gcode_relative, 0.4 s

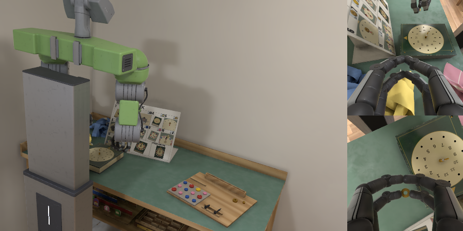R 374 57 894, -32 11 -94, 36 93 -1, 0, tips 18 -9 127, 18 3 127, -18 15 131, -18 -15 131. L 458 336 939, -2 -71 -71, -100 2 0, 0, tips 18 3 146, 18 -6 146, -18 -5 146, -18 5 146. Base. Camera -1028 -926 1816, 84 40 -37, 46 -88 9

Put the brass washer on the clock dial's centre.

T1 G91 G1 X-23.4 Y82.8 Z1.7
